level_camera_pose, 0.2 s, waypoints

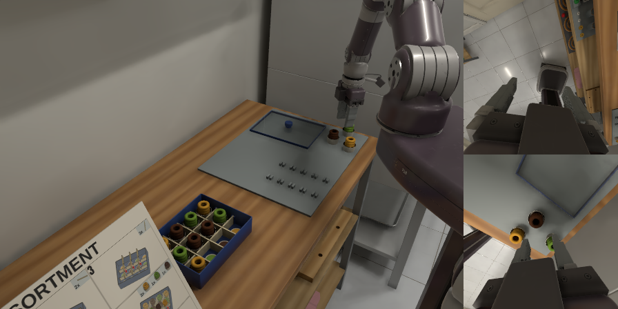R 377 636 1142, -1 100 0, -23 0 97, 46. L 203 459 178, 0 100 0, -40 0 91, 94. Base. Camera 727, 0 56 83, 100 0 0
R594659536499600500477500597046 L551615295500600500460500591094 B500500500

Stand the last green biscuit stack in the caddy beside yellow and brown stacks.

R600661543500600501488499599046
